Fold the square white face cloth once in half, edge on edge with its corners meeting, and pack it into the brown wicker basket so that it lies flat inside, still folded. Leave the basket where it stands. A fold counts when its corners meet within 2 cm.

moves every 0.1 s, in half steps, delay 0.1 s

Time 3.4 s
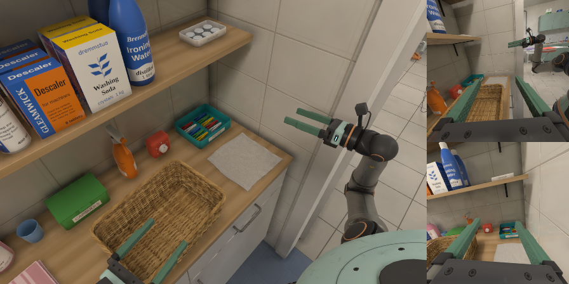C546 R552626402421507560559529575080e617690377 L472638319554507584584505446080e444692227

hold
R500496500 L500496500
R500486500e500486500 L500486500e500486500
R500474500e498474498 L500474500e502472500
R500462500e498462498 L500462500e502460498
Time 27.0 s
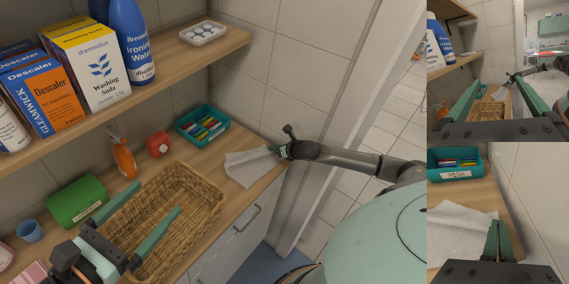C546 R555703438466567566589500546004e637651365 L472601319554507584584505446080e444656227

hold
hold
hold
hold
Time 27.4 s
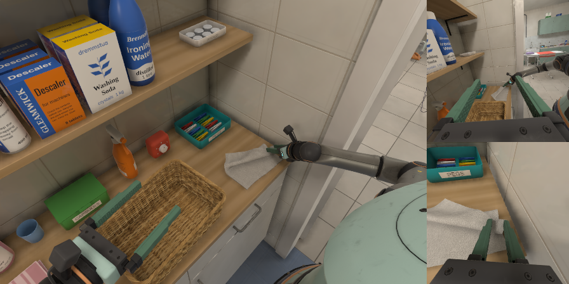C546 R555703437467567566589500545026e637651365 L472601319554507584584505446080e444656227

R500498500
R498486500
R490470501500500500504
R475456497500496498500
R459450491498490498500
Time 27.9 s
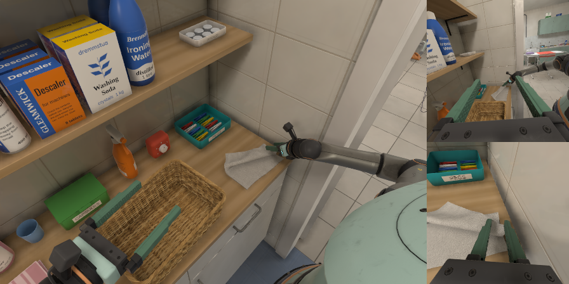C546 R554699437467567566589500545030e637650366 L472601319554507584584505446080e444656227

R439462481496482497500
R422476473493474495500
R412488468491468493500
R407496465491466493500
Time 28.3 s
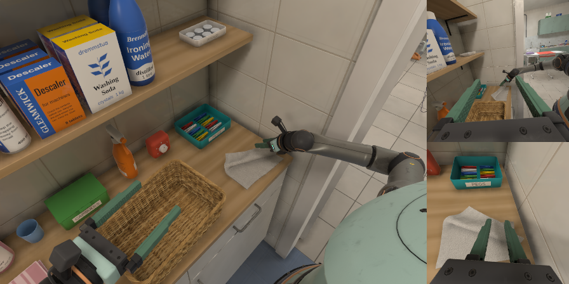C546 R539692433459571558581499558030e631649371 L472601319554507584584505446080e444656227

R411498466491468493500
R420498467493470495500
R439496475496476497500
R462498484496486498500
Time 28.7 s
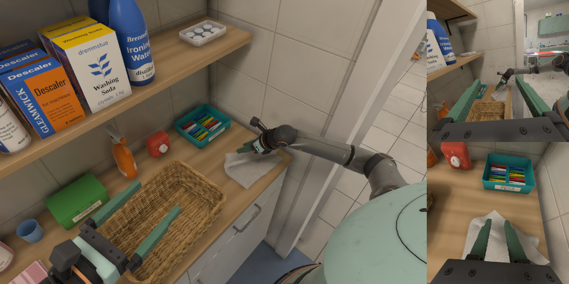C546 R521691425451576543566499576030e618656376 L472601319554507584584505446080e444656227

R483498494498494498500
R494500497
R500500500
hold
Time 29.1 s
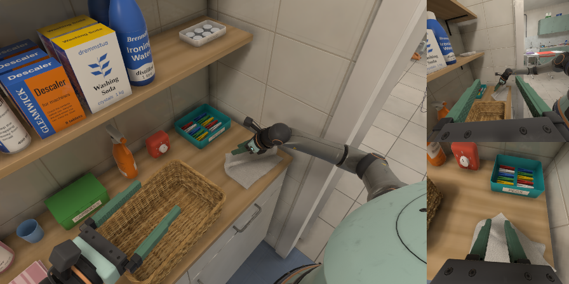C546 R517691424450577540562499578030e613657377 L472601319554507584584505446080e444656227

hold
R500500500
R498504504
R495514509
R490528517
R483544528
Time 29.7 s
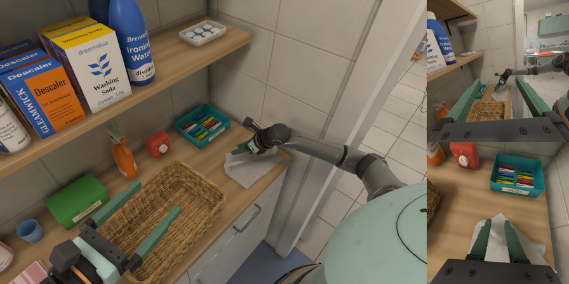C546 R517692425450577540562499578030e613658377 L472601319554507584584505446080e444656227

R482554534
R482556532
R485550524
R490540515500500502500
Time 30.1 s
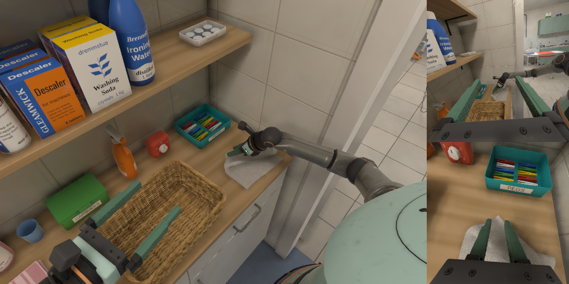C546 R513703431450577540562500578030e607662377 L472601319554507584584505446080e444656227

R495530509
R496520502
R498512500
hold
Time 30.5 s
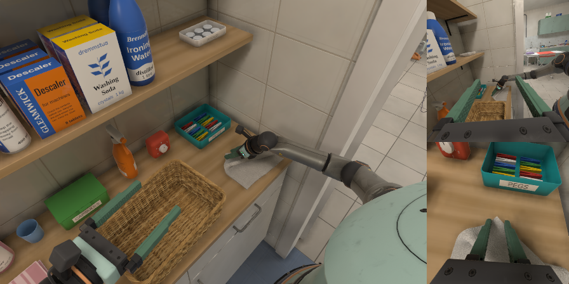C546 R511709433449576540562500578030e604664376 L472601319554507584584505446080e444656227

hold
R502512500500500498490
R502512500500500498490
R502512500
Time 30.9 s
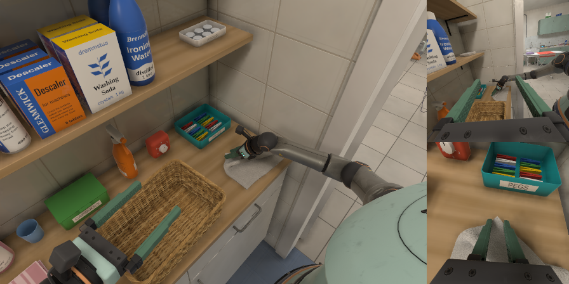C546 R511710434449576541562500578022e604664375 L472601319554507584584505446080e444656227

R502512500498500496503
R502512500498500496492
R502510498498500498490
hold
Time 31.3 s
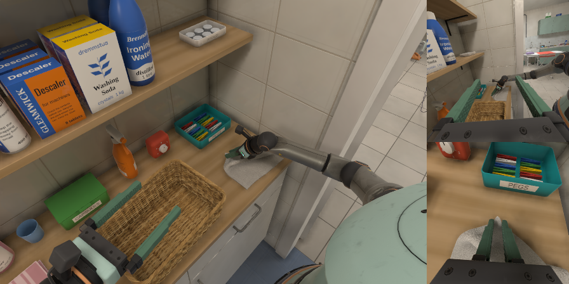C546 R511710434449576540562500579013e604664376 L472601319554507584584505446080e444656227

hold
R504510500500500496495
hold
hold
R504510500498500498500
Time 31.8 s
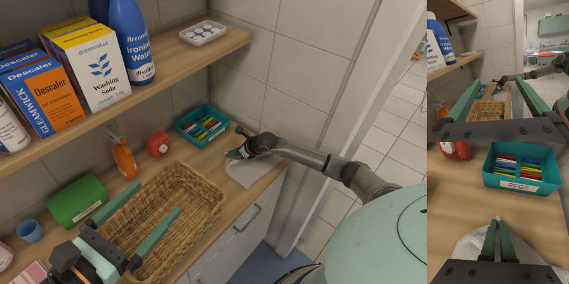C546 R511710433449576541562500579006e604664376 L472601319554507584584505446080e444656227

hold
hold
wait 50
R504500498
R505486495
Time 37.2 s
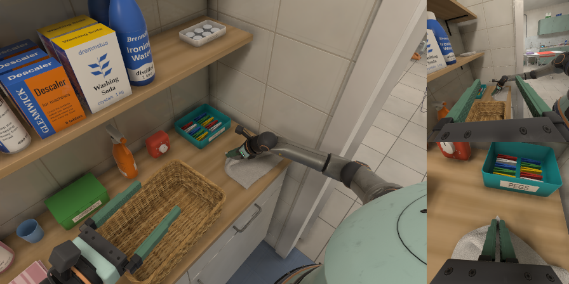C546 R511710433449576540562500579006e604664376 L472601319554507584584505446080e444656227

R505462491500502500495
R506438485
R509432477502502502500
R512438468502502504500
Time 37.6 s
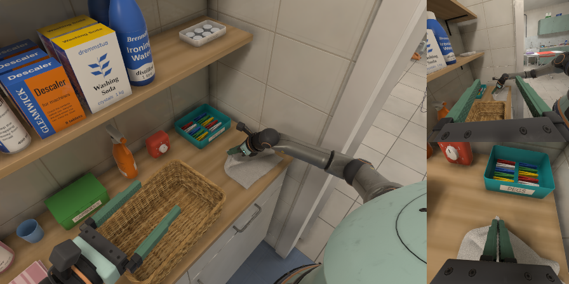C546 R512702431449576541562500578004e606662377 L472601319554507584584505446080e444656227

R517452456503502506500
R520468447505502505500
R523492441505502505500
R523514437505504507500
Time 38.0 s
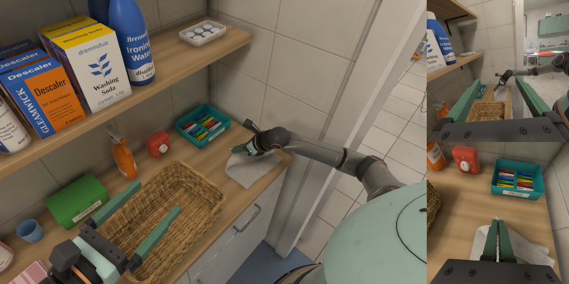C546 R516691423447573544564500577004e614658376 L472601319554507584584505446080e444656227

R523530439505504507500
R521538443505502507500
R520542451504502503500
R520538461502502502500
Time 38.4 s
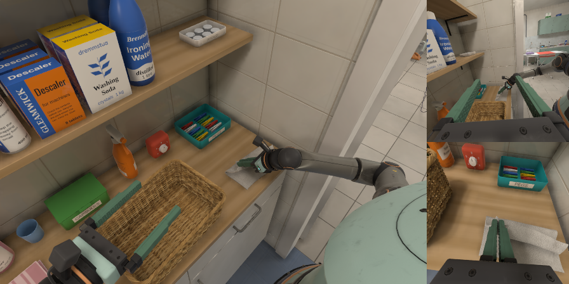C546 R521696409445568548565500576004e624659370 L472601319554507584584505446080e444656227

R515530474
R510520485
hold
R502502498
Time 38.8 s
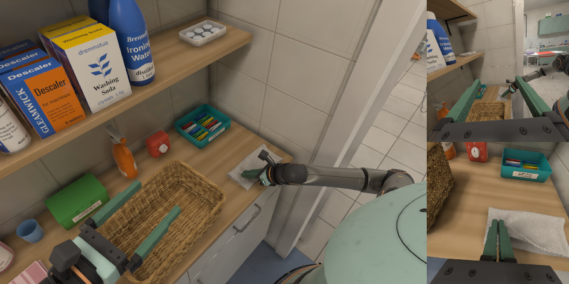C546 R524702403444567549566500575004e628661365 L472601319554507584584505446080e444656227

hold
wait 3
R502502500
hold
R502500498502500502527
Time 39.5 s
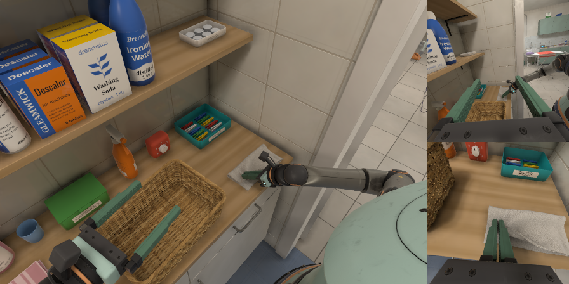C546 R525703403444568549566500575004e628661365 L472601319554507584584505446080e444656227

hold
hold
hold
hold
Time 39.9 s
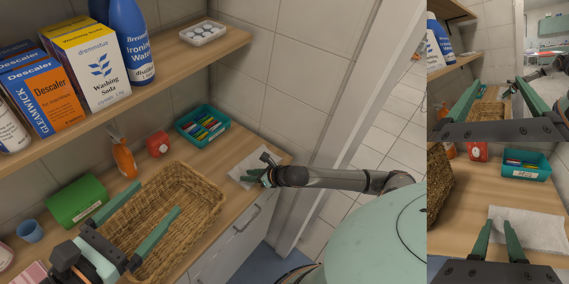C546 R525703403444567549566500575030e629661365 L472601319554507584584505446080e444656227

hold
R500498502
R500490502498502496500
R502478504495504495504e492484519
R505462507491504491500
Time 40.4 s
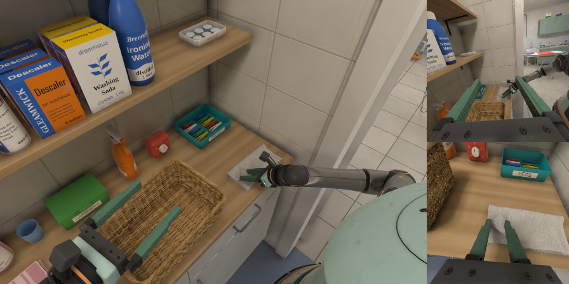C546 R525702403445567549566500575031e628661365 L472601319554507584584505446080e444656227

R510452513486506486500
R518452516484508482500
R522462517482510482500
R520474516486508488500
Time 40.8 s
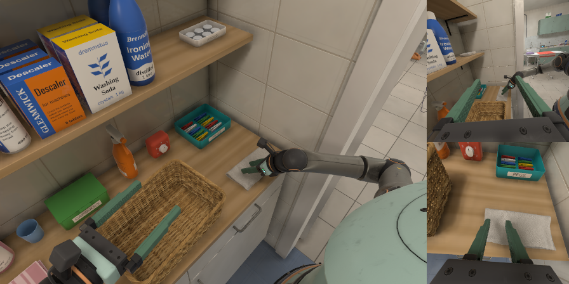C546 R527693405454577545570500572035e625655372 L472601319554507584584505446080e444656227

R515484510491504491500
hold
R502498502
hold
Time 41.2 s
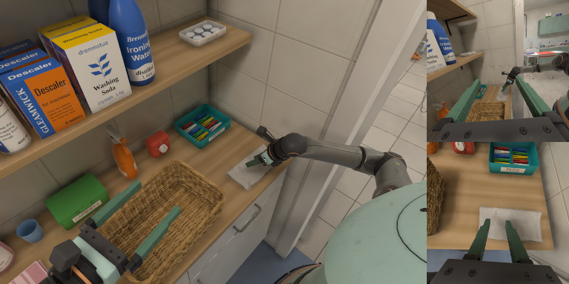C546 R530689408461583540572500569035e623653375 L472601319554507584584505446080e444656227

hold
R494512499
R485524496
R473542491
R464556488
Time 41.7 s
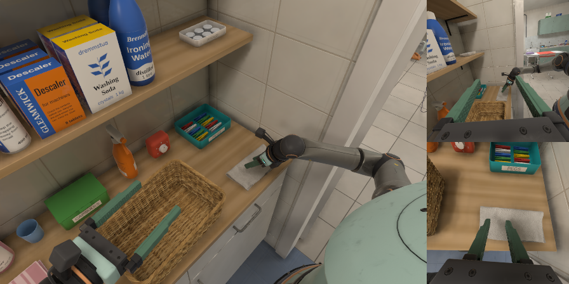C546 R529691407461583540572500569035e621655375 L472601319554507584584505446080e444656227

R462562488
R469560492
R480550498
R488540501
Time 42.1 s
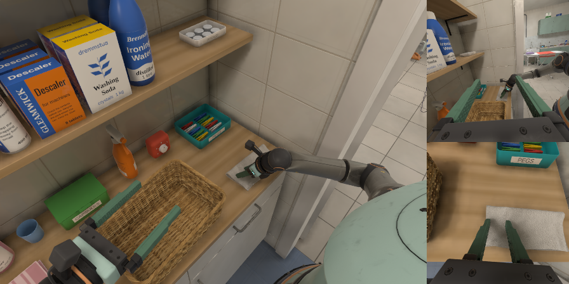C546 R521704405461583540572500569035e614664372 L472601319554507584584505446080e444656227

R494526503
R496518500
hold
R500514500498500498490
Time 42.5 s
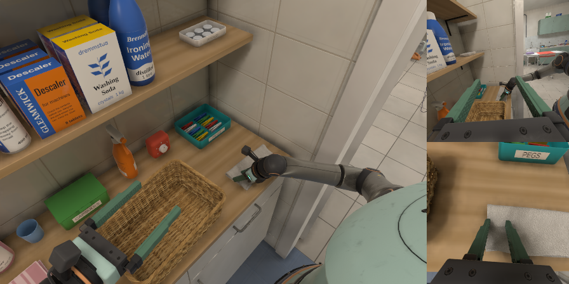C546 R519709406461582541572500569034e613666371 L472601319554507584584505446080e444656227

R500514500498500498490
R500514500498500498490
hold
R504514500498500498490
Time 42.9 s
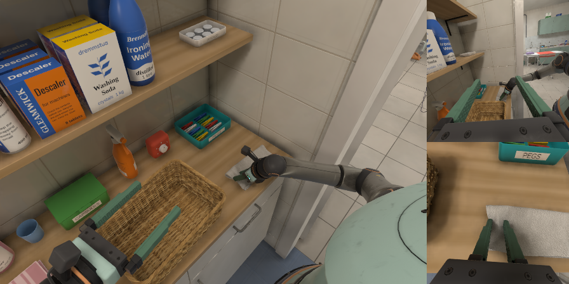C546 R519709406461582541572500569024e613666371 L472601319554507584584505446080e444656227

R504514500498500498490
hold
hold
R504514498498500496492
R504514498498500496492
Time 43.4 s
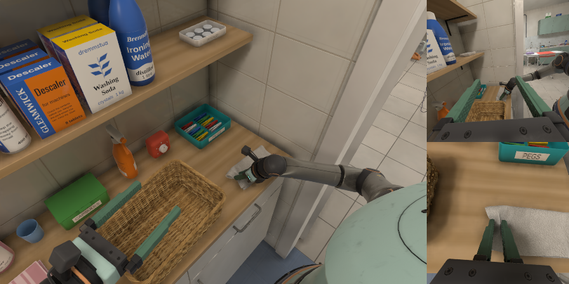C546 R519709406460582541572500569016e613666370 L472601319554507584584505446080e444656227

hold
hold
R504514500496500498495
R504514500496500498495
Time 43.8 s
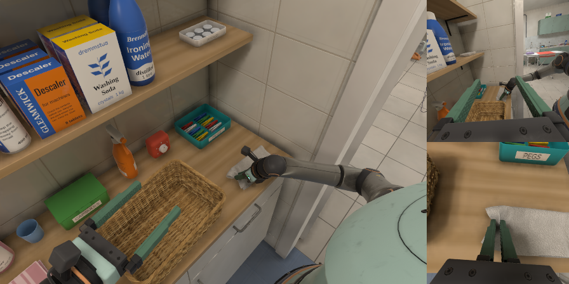C546 R519709406460582541572500570009e613666371 L472601319554507584584505446080e444656227

hold
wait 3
R506500501
R508484503500500498500
R511456509
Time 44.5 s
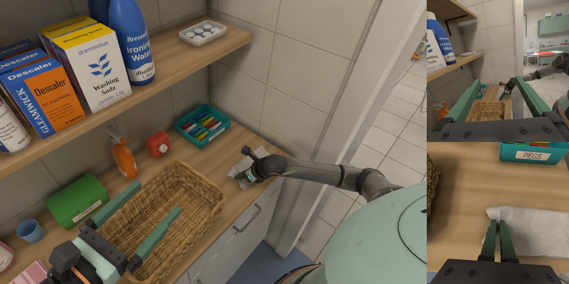C546 R519709406460582540572500570007e613666371 L472601319554507584584505446080e444656227

R511430509
R511414511502500502500
R511412511502500504500
R509404507505500505500
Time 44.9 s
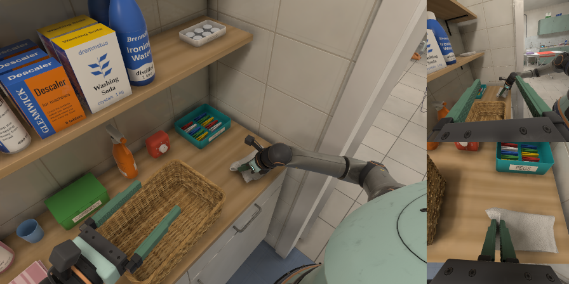C546 R522696408460582541572500570007e615661374 L472601319554507584584505446080e444656227

R506400503507500509500
R502396500510500513500
R500392498510498515500
R498392496510498517500
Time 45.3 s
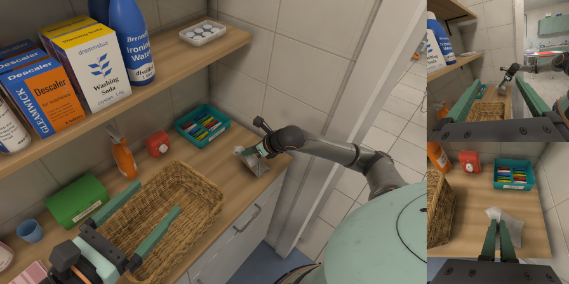C546 R523674409455577546572501570007e616654378 L472601319554507584584505446080e444656227

R493392493512498517500
R482396484510498515500
R467402478508496515500
R454410469506496513500
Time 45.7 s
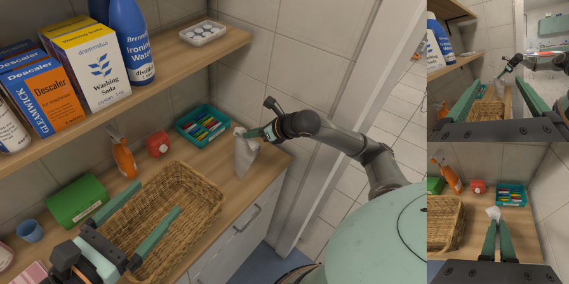C546 R521650407445567550570504571007e613649382 L472601319554507584584505446080e444656227

R445418460503498512500
R434430456503498512500e404472526
R428446452503496510500e420460522
R419466447501496508500e425454517
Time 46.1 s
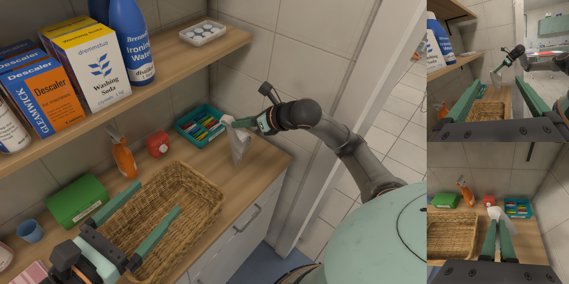C546 R509632399438560551568508573007e595645388 L472601319554507584584505446080e444656227

R413482446501498508500e425454509
R409490442501498508500e424458503
R411492444501496508500e425466495
R413494446501496508500e428468490
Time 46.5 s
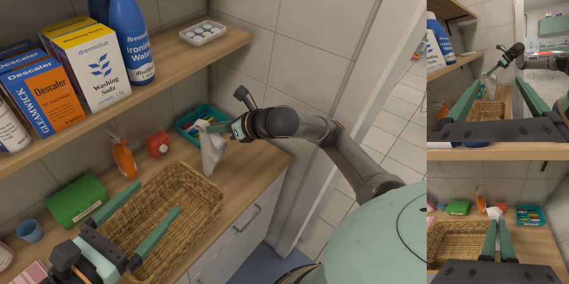C546 R491627386434556550566511574007e578635390 L472601319554507584584505446080e444656227

R419494449501498506500e430468486
R439496461500498504500e446480486
R461496474500498504500
R482498488
